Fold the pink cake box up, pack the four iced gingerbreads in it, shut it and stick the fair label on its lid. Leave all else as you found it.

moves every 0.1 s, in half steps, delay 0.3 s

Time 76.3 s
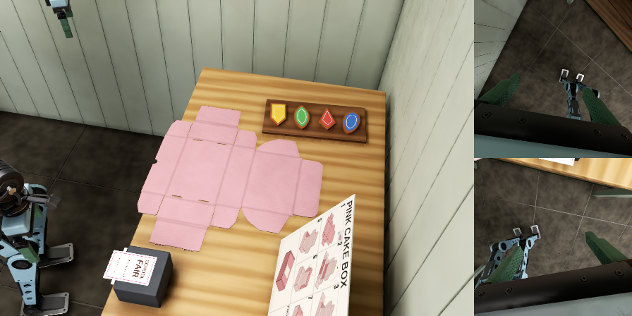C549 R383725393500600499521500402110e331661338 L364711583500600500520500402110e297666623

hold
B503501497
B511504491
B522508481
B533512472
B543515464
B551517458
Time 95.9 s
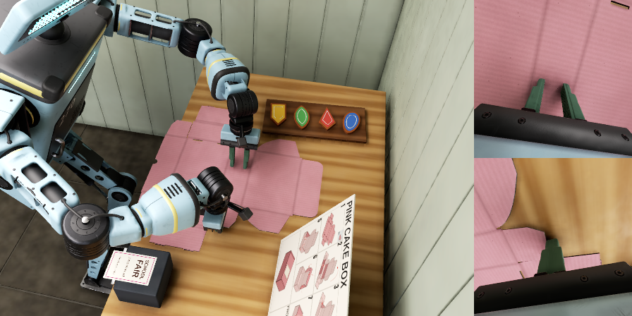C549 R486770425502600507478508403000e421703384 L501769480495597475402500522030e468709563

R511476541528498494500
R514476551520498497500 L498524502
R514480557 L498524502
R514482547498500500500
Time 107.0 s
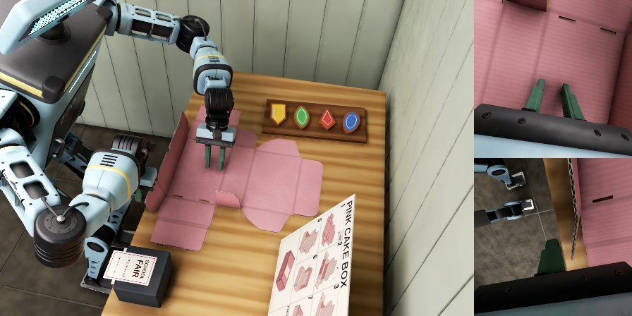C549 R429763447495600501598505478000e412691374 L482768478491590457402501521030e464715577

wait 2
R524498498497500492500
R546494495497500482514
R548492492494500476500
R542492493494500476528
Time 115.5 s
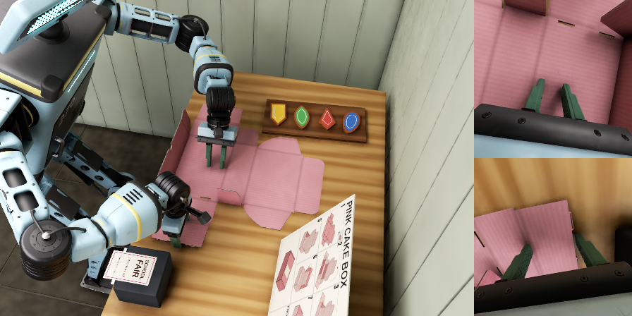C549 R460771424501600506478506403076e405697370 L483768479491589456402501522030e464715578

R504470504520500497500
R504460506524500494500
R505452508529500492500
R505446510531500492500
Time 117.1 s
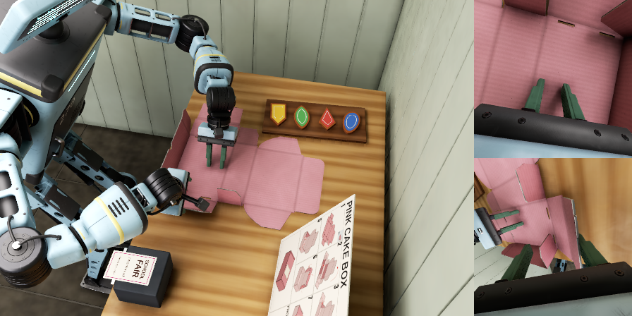C549 R464748439511585551481553417075e397695365 L483768479491589456402500522030e464715578

R517482565492500503500
R517492563492500503500
R517500561492500501500
R514508549
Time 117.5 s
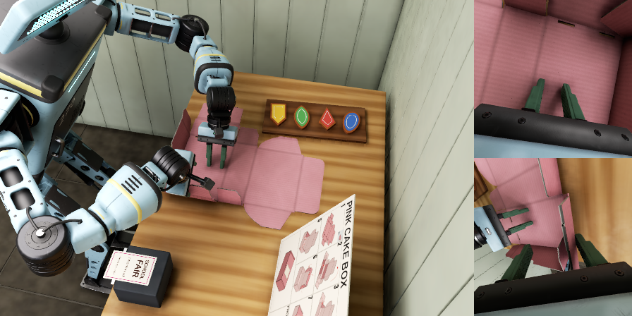C549 R467744452511587548480549415075e408693371 L483768479491589456402501522030e464715578

R511510539
R508508523
R505500512
R502470502498500502500e504476502
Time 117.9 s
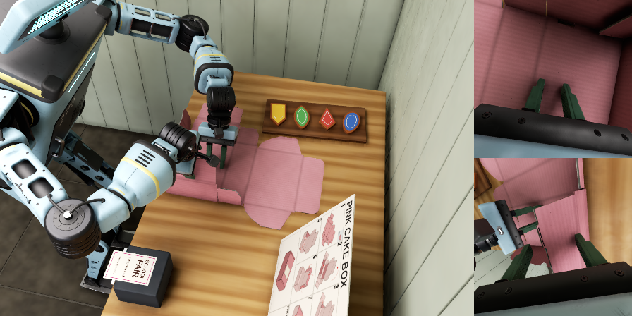C549 R470744464510590542480543412075e418692380 L483768479491589456402501522030e464715578

R502440496494498502474e506456504
R501428486492498503500
R499436480492500503500
R499462484
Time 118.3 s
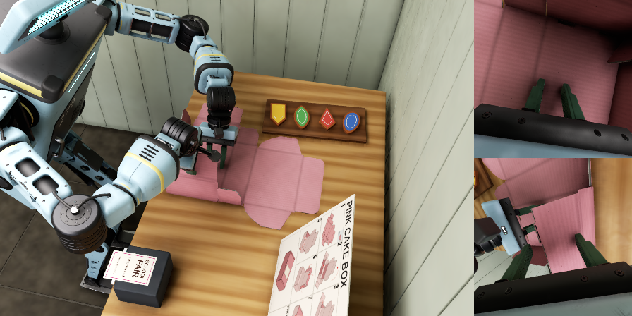C549 R470742467509591541480542412075e421690382 L483768479491589456402501522030e464715578

R502488496
hold
hold
hold
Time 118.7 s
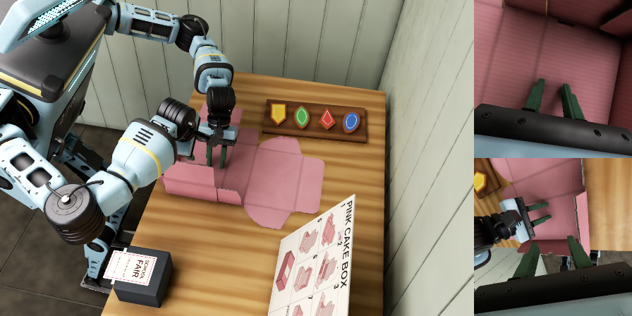C549 R470729464508593537480537410050e421682382 L483768479491589456402501522030e464715578

hold
R504502500
hold
hold
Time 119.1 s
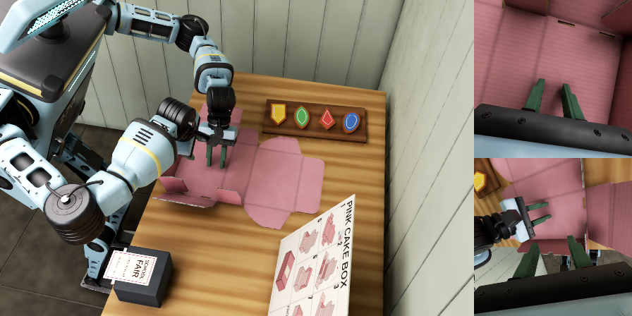C549 R470729464508593537480538410050e421682382 L483768479491589456402501522030e464715578

R512506499496486496480 L505506512
R520510499493470492500 L509484513508496501470
R526512500489458489500 L518460521510482503500
R528512500487448485500 L524444530515468507500
R530516500485440483500e524496528 L531460544521454510500
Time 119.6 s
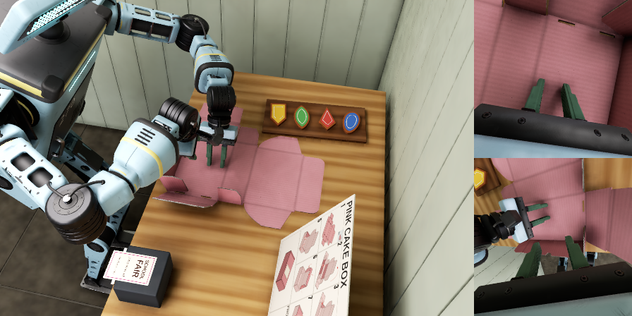C549 R471729464507593535487536408036e421683382 L483768481491590458402500521029e464715578

R534518499485438483500 L538478553523446512500
R538522501485436481500 L540486559525440512500e507468510
R541526507489436481500 L539488559525440512500
R543534511493436482500 L537492559523440512500
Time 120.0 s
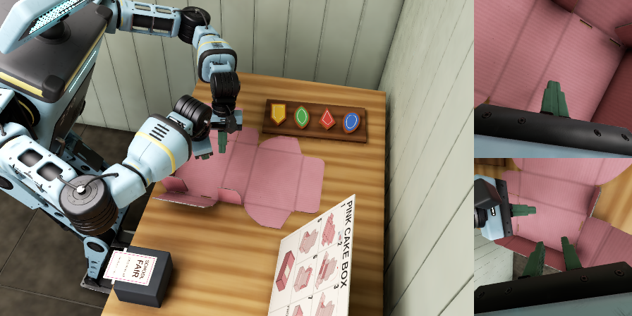C549 R478732464505596529529526408030e426683387 L489759488495594467400493493000e466709580

R545540513497436482500 L537498561521440510500
R549542514497434482500 L537506567519438507500
R547546515497436482500e521522539 L537512569514436505500
R541558513499444484500e516524533 L537516567512438503500
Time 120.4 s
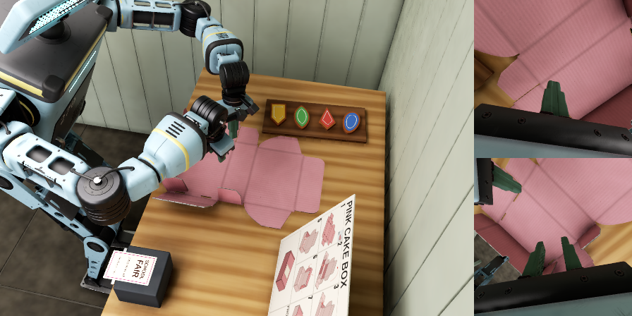C549 R486737465505597524567515428030e431686395 L497756500498598481412489454000e467703582

R533570510499456486500 L535518566512440501500
R518576505499474492500 L530520558512448501500e495496516
R506568502500490496500 L526520548510458501500
R502556500 L516522533506470502500
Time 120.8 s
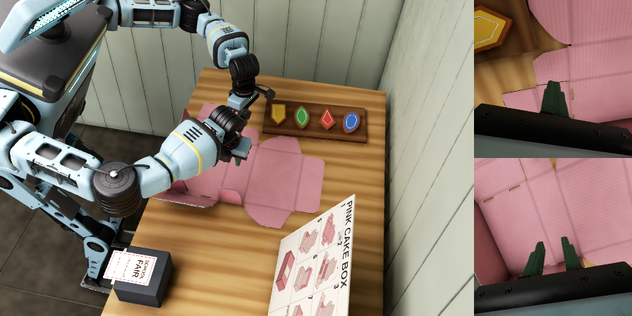C549 R496750468505597525595503470030e436691403 L506759516500600493449494414000e466703587

R500542500 L508528521504482502500
R500520500 L505518510502492500500
R500508500
hold
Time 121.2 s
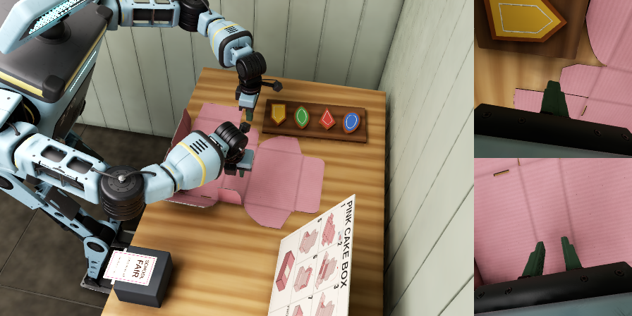C549 R498764469505597525598500478030e436699406 L511764526500600499476499403000e465703589

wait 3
R498498500
R496498500
hold
hold
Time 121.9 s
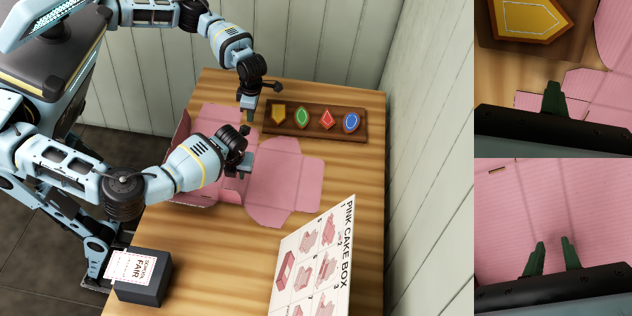C549 R498766469506597525598500478030e436701407 L511765526500600500478500403000e465704589

hold
R500512498 L500510502
R500524498 L502518502
R502530500 L502522504
